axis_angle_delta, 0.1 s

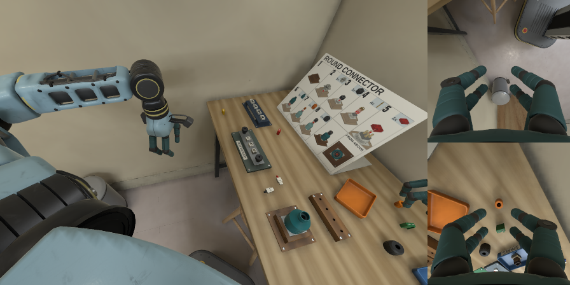R 551 -425 869, 0 0 -100, 4 -100 0, 39, tips 19 -28 131, 19 28 131, -19 28 131, -19 -28 131. L 347 312 951, 0 0 -100, -96 -29 0, 40, tips 18 28 131, 19 -28 131, -19 -28 131, -19 28 131. Base. Camera 122 35 1354, 57 29 -77, 45 -89 0

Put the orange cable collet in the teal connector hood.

right position: -0.1 0.0 -0.8; gripper: 2.4; thumb: 0.0 0.3 -0.1; index: 0.0 -0.5 -0.1; middle: 0.0 -0.5 -0.1; ring: 0.0 0.5 -0.1
left position: 0.0 0.0 0.0; rotation: -0.99 -0.10 0.03 0.1; gripper: 3.9; thumb: 0.0 0.0 0.0; index: 0.0 0.0 0.0; ring: 0.0 0.0 0.0
base: 0.0 0.0 0.0
